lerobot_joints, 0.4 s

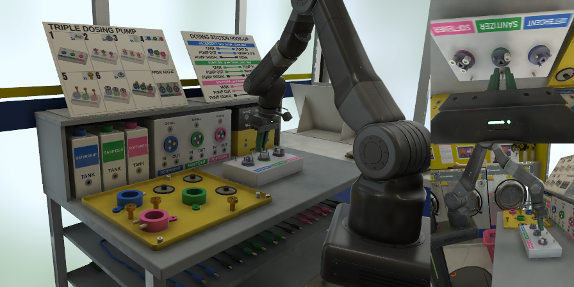R joints 39 45 80 5 45 -23, 471 -398 93, 16 -6 -99, 33 94 0, 12. Torso joints 468. Base. Camera 93 826 418, 40 -88 -24, -91 -42 1
{"j1.pos": 38.8, "j2.pos": 45.2, "j3.pos": 80.0, "j4.pos": 4.6, "j5.pos": 45.4, "j6.pos": -22.6, "grip.pos": 11, "t1.pos": 468.2, "forward.pos": 0.0, "left.pos": 0.0, "turn_left.pos": 0.0}

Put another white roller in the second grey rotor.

{"j1.pos": 38.9, "j2.pos": 45.5, "j3.pos": 80.2, "j4.pos": 4.6, "j5.pos": 44.9, "j6.pos": -22.7, "grip.pos": 0, "t1.pos": 468.2, "forward.pos": -0.1, "left.pos": -0.1, "turn_left.pos": 0.0}
